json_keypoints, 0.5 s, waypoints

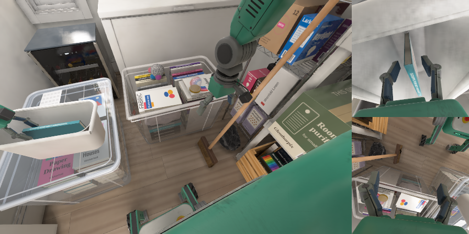R 362 -303 708, 0 0 -100, 0 100 0, 116. L 644 404 595, -6 -29 -96, 98 -21 0, 51. Base. Camera 112 -29 1089, 56 -25 -79, -41 -91 0
{"right": {"points": [362.4, -303.1, 828.4, 362.2, -371.2, 708.4, 362.1, -235.2, 708.4]}, "left": {"points": [651.3, 438.3, 709.4, 678.6, 396.4, 594.6, 608.8, 411.7, 594.6]}, "base": [0.0, 0.0, 0.000]}

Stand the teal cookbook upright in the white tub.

{"right": {"points": [362.3, -303.4, 828.1, 362.2, -371.3, 708.1, 362.2, -235.3, 708.2]}, "left": {"points": [651.2, 438.5, 709.4, 659.2, 400.6, 594.8, 628.5, 407.3, 594.7]}, "base": [0.0, -0.1, 0.000]}
